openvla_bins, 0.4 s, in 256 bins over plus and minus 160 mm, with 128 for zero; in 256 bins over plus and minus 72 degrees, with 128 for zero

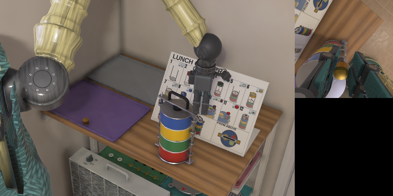R 183 28 1427, -2 80 60, -23 58 -78, 25. Base. Camera 1985, 2 -81 -59

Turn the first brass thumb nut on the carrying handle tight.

120 134 121 127 197 180 50 128 128 128
